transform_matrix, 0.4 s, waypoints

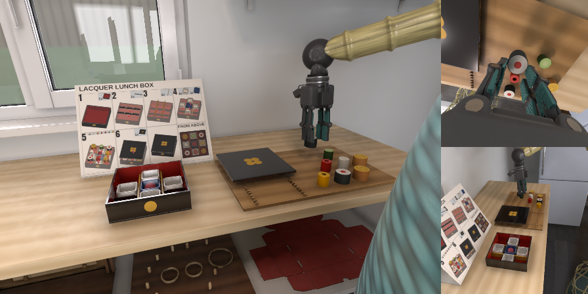R 712 -132 109, -12 -1 -99, 13 -99 0, 37. Base. Camera 29 233 356, 93 -10 -36, -11 -99 -3
matrix: 0.984 0.128 -0.122 0.712 0.127 -0.992 -0.014 -0.132 -0.123 -0.002 -0.992 0.109; gripper: 0.037
base: 0.000 0.000 0.000

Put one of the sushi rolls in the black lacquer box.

matrix: 0.991 -0.028 -0.128 0.704 -0.029 -1.000 0.001 -0.042 -0.128 0.003 -0.992 0.118; gripper: 0.036
